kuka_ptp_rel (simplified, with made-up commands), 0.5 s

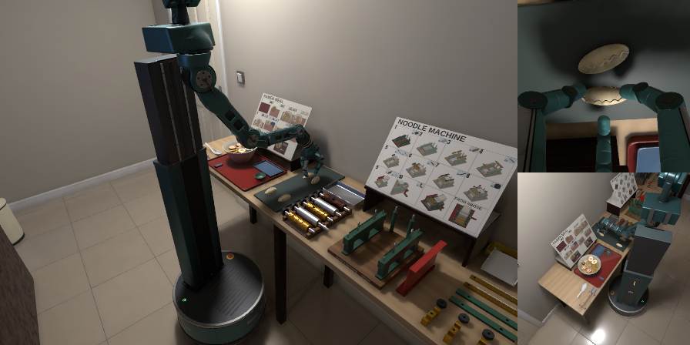R joints -66 27 63 -22 -55 -145, 318 453 47, 0 0 -100, -79 -61 0, 49, tips 0 -35 152, 28 16 152, -28 16 152. Torso joints 787. Base. Camera 933 -772 836, -53 68 -50, 81 59 -5

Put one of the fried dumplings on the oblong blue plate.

PTP_REL {A1 0.03, A2 0.94, A3 -5.26, A4 -1.22, A5 3.79, A6 1.98}
GRIP(52.1)
SET_index({index_x 1.8, index_y 0.8, index_z 0.6})
SET_middle({middle_x -1.3, middle_y 1.0, middle_z 0.5})
